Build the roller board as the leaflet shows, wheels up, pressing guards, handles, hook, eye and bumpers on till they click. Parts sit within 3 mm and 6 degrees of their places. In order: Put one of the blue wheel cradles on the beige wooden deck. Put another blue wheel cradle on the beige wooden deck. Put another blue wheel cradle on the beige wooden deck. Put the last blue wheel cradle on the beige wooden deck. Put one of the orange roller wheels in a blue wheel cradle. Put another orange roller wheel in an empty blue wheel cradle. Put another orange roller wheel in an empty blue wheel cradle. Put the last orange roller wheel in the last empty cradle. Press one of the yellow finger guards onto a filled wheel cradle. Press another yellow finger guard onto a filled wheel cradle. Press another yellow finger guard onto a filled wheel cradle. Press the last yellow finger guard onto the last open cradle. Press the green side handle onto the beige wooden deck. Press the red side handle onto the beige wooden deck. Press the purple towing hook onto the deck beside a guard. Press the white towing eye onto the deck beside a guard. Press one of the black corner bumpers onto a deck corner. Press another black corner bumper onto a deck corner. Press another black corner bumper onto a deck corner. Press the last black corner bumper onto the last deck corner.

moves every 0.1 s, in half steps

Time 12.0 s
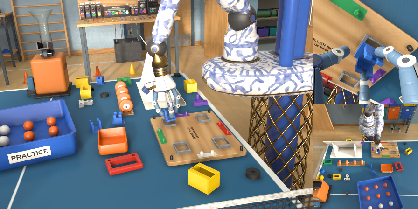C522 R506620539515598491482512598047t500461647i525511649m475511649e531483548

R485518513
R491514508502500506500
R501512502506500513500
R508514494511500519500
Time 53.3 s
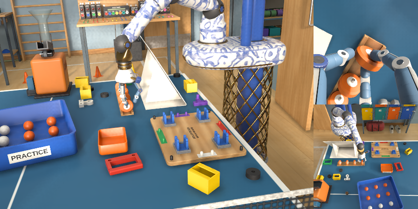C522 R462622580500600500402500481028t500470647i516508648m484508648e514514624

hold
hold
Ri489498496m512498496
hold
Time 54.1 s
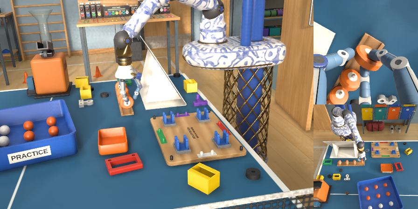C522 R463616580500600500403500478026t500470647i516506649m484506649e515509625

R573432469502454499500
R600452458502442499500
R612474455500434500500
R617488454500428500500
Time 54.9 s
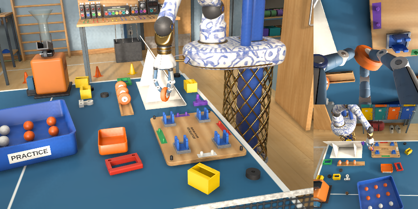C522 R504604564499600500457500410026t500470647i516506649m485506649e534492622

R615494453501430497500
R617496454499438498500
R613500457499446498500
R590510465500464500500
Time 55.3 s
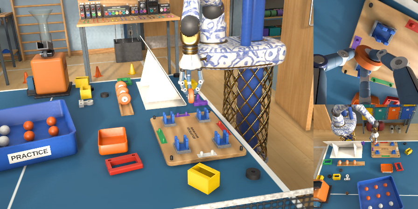C522 R532603553500600500510500400026t500470647i516506649m485506649e543492618

R561518475500482500500
R531512486
hold
hold
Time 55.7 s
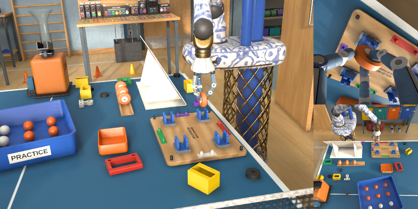C522 R541606550500600500518500402026t500470647i516506649m485506649e546494615

hold
hold
R498506497500498500500
R497514495
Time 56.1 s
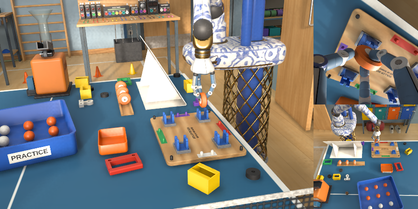C522 R541607549500600500518500402026t500470647i516506649m485506649e546495615

R497526495500498500500
R499534498
R500538500
R500532500
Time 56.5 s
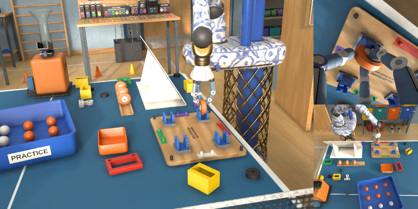C522 R540614549500600500519500402026t500470647i516506649m485506649e545499612

R501526502
R501518502
R500510500
hold
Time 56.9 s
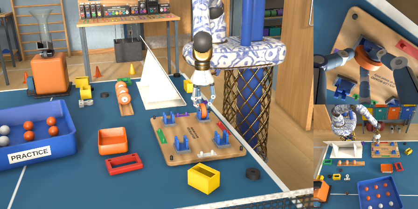C522 R540617549500600500519500402026t500470647i516506649m485506649e545502611

hold
Ri491499497m509499497
Ri497500499m503500499
Ri501500500m499500500
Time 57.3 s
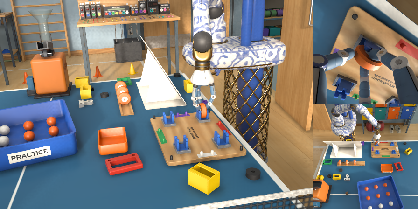C522 R540617549500600500519500402027t500470647i517506649m484506649e545502611

Rt500498500i501501500m499501500
Rt500497500i501501500m499501500
R500496500t500497500i502502500m498502500
R498474501500502500500t500495500i505504499m495504499
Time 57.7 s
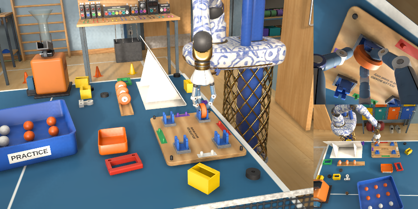C522 R540617549500600500519500402032t500467647i518507649m482507649e545501611

R489452505500506500500t500494500i509507498m491507498
R458452517500516500500t500497500i508507498m491507498
R427464528500528500500t500501500i505505499m494505499
R413480533502536499500t500503500m498503500
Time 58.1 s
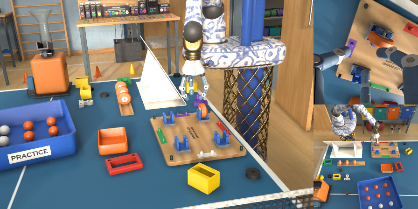C522 R530608553500600500504500400049t500463647i527514647m473514647e542495616

R413494533502538499500t500504500i500501500m500501500
R418500529500538500500t500504500
R425502529500536500500t500505500
R428502530501536502500
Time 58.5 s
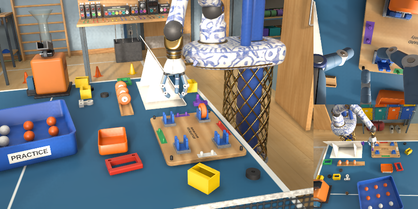C522 R512608559501600500476500403045t500469647i527515647m474515647e535495619

R429502531501538502500
R433502533500538500500
R437502536500538500500
R440502536500538500500
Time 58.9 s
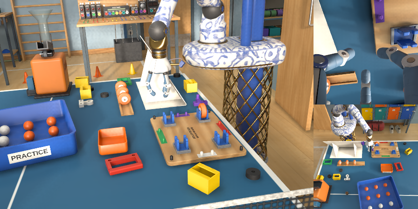C522 R498608566501600500450501413045t500470647i527515647m474515647e529496622

R443502537501536502500
R441502541501536502500
R443502544498536501500
R445502547498538501500
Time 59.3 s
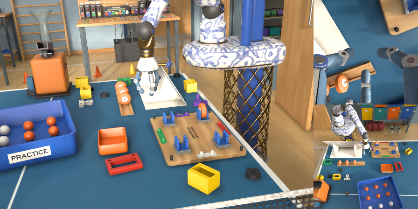C522 R487609573500600500431500428045t500470647i527515647m474515647e525496625

R446500549500538500500
R446500552500538500500
R443502556500536500500
R442502561501536502500e481502515
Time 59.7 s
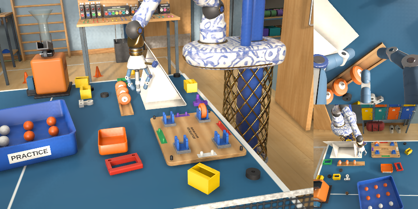C522 R473609586500600500412500453045t500470647i527515647m474515647e520496630

R440504565501536502500e480502516
R438506572500536500500e473506524
R434510574500534500500e468512527
R447518561500524500500
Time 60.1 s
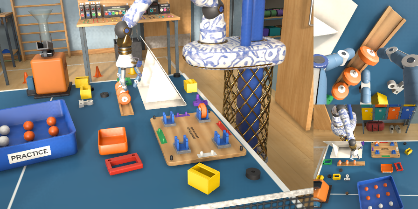C522 R460611601500600500403500477045t500470647i527515647m474515647e514497634

R465520541500512500500
R483514521
R495506506
R500500500501500502500
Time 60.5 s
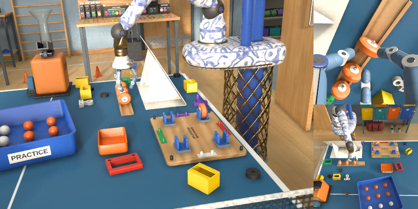C522 R456614604501600500402500480045t500470647i527515647m474515647e511500637

hold
hold
R503508491500502500500
R507520485
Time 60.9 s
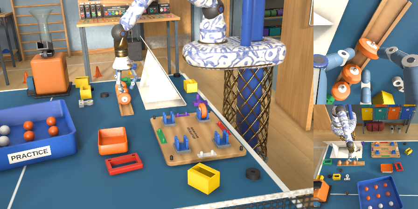C522 R457615603500600500402500481045t500470647i527515647m474515647e511500636

R507528488
R504530495
R500526500
R500522500
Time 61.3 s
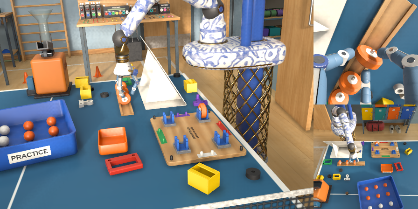C522 R457621602500600500402500481045t500470647i527515647m474515647e510504634

hold
R500502500
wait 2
Ri493496502m507496502
hold
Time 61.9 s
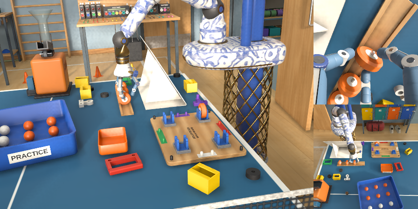C522 R457622602500600500402500481043t500470647i525514648m475514648e509505634

Ri492496501m508496501
Ri490494499m510494499
Ri490494498m510494498
hold
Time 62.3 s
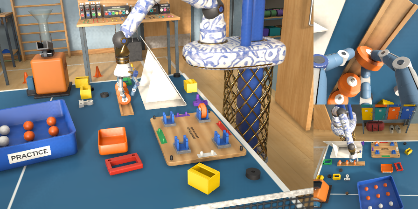C522 R457622602500600500402500481029t500470647i517509649m483509649e509505634

Ri488494496m511495496
Ri488496496
Ri489497496m511497496
hold
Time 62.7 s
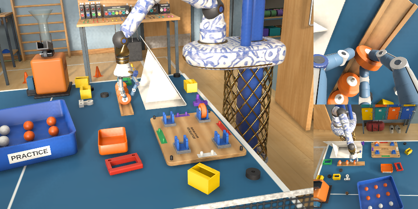C522 R457622602500600500402500481026t500470647i515506649m484506649e510505634

Ri490499496
hold
R500496500
R502472499500498500500
R505444494500492500500
R524430471500474500500
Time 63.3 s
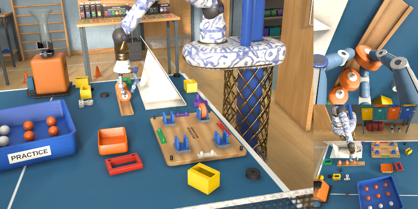C522 R457618602500600500402500479026t500470647i515506649m484506649e511501635

R545432445500454500500
R560450425500440500500
R569470414502432499500
R571486413502428499500
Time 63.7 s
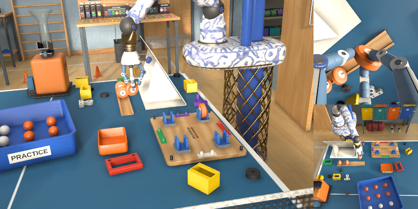C522 R468606590500600500416500447026t500470647i515506649m484506649e519495632

R569492414500426500500
R569492414499426498500
R569492414499426498500
R570494411499426498500
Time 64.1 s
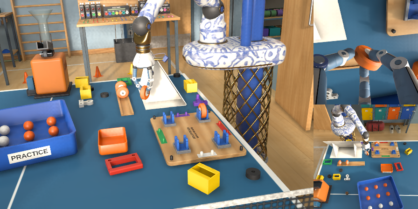C522 R485603569500600500462500407026t500470647i515506649m484506649e523497626

R572494410500430500500
R573496409500436500500
R571500413500444500500
R557510432500464500500
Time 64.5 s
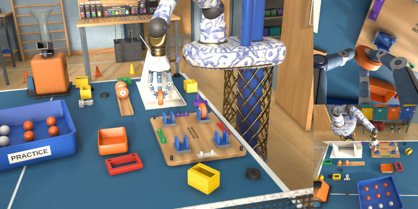C522 R501603550500600501510501400026t500470647i515506649m484506649e529504617

R539518454499482498500
R520514476
hold
R500498500498500501500
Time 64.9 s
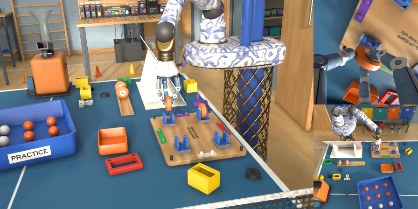C522 R506606544501600501518501402026t500470647i515506649m484506649e531509614

hold
R499500498
R498504494
R498512489501500497500
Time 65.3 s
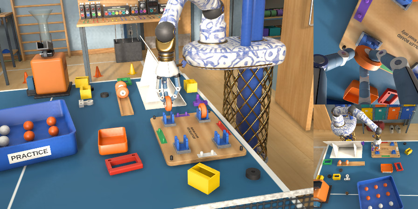C522 R506606543500600500518500402026t500470647i515506649m484506649e531510613

R499526491
R498536497
R500536500
R501532502
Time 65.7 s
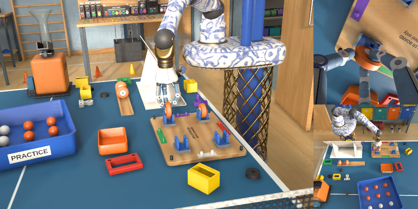C522 R506612542502600501518500402026t500470647i515506649m484506649e530516611

R501526502
R500518500
R500510500
hold
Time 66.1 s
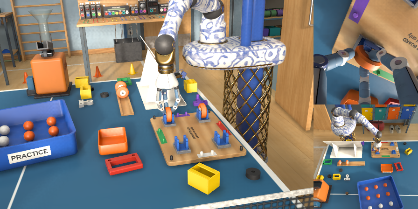C522 R506617542501600501518500402026t500470647i515506649m484506649e530519611

hold
Ri492499497m508498497
Ri497500499m503499499
Ri501500500m500501500
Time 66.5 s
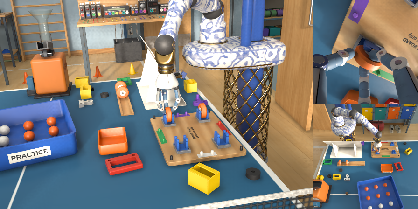C522 R506617542501600500518500402027t500470647i515506649m483505649e530519611

Rt500498500i501501500m499501500
Rt500497500i501501500m499502500
R500496500t500497500i502502500m498502500
R498474501t500495500i505504499m495504499
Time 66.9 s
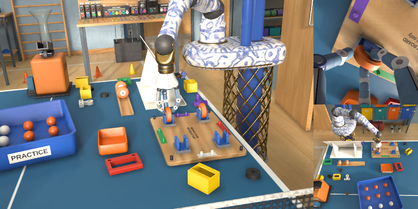C522 R506617542501600500518500402032t500467647i517507649m481507649e530518611

R491452508500504500500t500494500i510507498m491507498
R466450528500514500500t500497500i509507498m492507498
R437462550500522500500t500501500i506505499m495505499
R421480561500528500500t500503500i502502500
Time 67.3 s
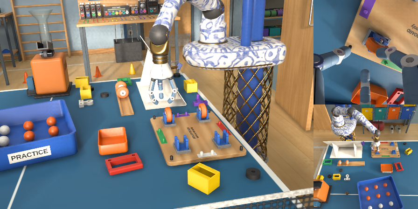C522 R499608547501600500509500400048t500463647i526514647m474514647e527510615

R416494565500532500500t500504500i500501500m500501500
R416500565501536502500t500504500
R420502564503536501500t500504500
R425502564502536499500
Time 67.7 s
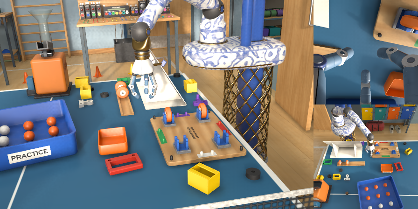C522 R483607559501600500487500401046t500468647i526515647m473515647e519508622

R429502563500536500500
R435502564501536502500
R440502565501538502500
R447502568500536500500
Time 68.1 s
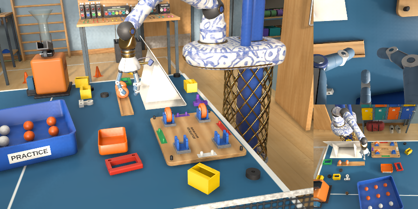C522 R467608574501600500458501409045t500469647i526515647m473515647e513507629

R452502572500536500500
R457502575501536502500
R461502578501536502500
R466500581500536500500
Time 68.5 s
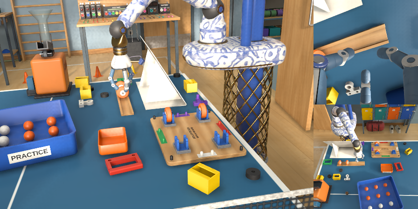C522 R458608588501600500438501422045t500469647i526515647m473515647e509503635

R472502582500536500500
R477502586500538500500
R483502589500536500500
R488500596501536502500
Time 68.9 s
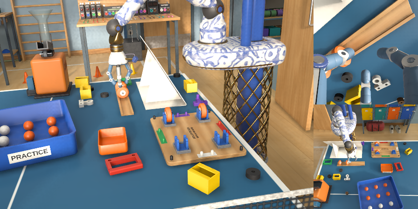C522 R452609606501600499419500442045t500469647i526515647m473515647e507498644

R493502599503536501500
R492502602500536500500
R493502604500534500500
R495506605500532500500
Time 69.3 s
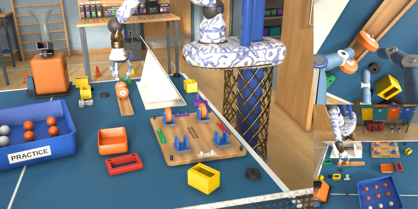C522 R449610630500600499405500468045t500469647i526515647m473515647e506492653

R494510601502526499500
R496518580502518499500e489500527
R498522554e489506515
R499514527500502500500
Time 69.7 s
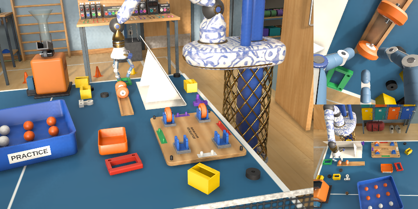C522 R448613647500600500402500482045t500469647i526515647m473515647e503492659

hold
R500500500
hold
R499502498
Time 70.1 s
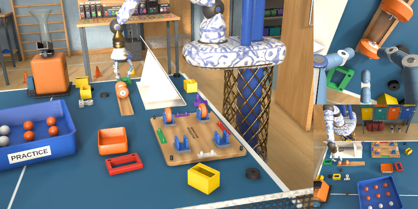C522 R448614648500600500402500482045t500469647i526515647m473515647e503492660

R500510493
R500518486503498501500
R499526488
R499530496
